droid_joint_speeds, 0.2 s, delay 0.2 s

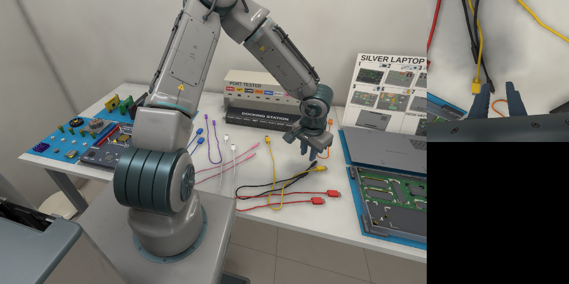R joints -4 49 -56 119 77 39 -61, 437 -316 55, 19 -16 -97, 66 76 0, 24. Torso joints 594. Base. Camera -144 -176 550, 73 24 -64, 29 -96 -3

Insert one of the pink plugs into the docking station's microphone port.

[-0.64, -0.02, -0.10, 0.07, -0.26, 0.08, 0.69, 0.78, -0.001, 0.000, 0.000, 0.00]
